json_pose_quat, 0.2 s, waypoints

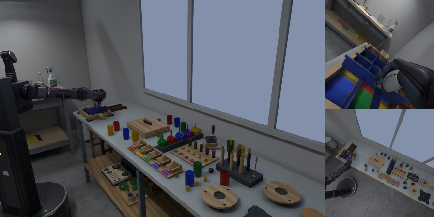R 569 -328 74, 4 11 -99, 64 76 11, 0, tips 12 35 104, 20 44 106, 5 45 105, -8 33 49, -17 30 48. Base. Camera -1254 -1476 732, 91 26 -31, 27 -96 -2
{"arm": {"position": [0.569, -0.328, 0.074], "rotation": [0.001, -0.342, -0.938, -0.061], "gripper": 0.000, "thumb": [0.012, 0.035, 0.104], "index": [0.020, 0.044, 0.106], "middle": [0.005, 0.045, 0.105], "ring": [-0.008, 0.033, 0.049], "little": [-0.017, 0.030, 0.048]}, "base": [0.000, 0.000, 0.000]}

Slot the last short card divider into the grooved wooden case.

{"arm": {"position": [0.569, -0.329, 0.070], "rotation": [0.002, -0.342, -0.938, -0.060], "thumb": [0.019, 0.071, 0.080], "index": [0.014, 0.022, 0.094], "middle": [0.003, 0.027, 0.093], "little": [-0.016, 0.030, 0.048]}}
